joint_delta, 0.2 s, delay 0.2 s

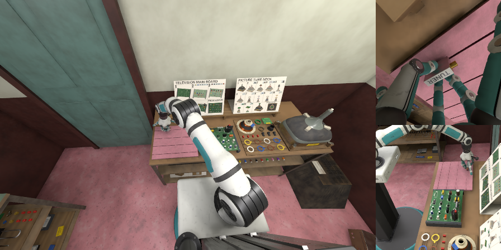R joints -28 68 64 0 48 -152, 654 316 43, 0 0 -100, -100 0 0, 13, tips 0 -15 148, 113 -36 129, 8 12 148, -8 12 148, -108 -35 133. Torso joints 671. Base. Camera 18 183 909, 61 -5 -79, -8 -100 0

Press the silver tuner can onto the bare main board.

R501500500500501502487t500524481i494502505m486481484r514480484l503501503
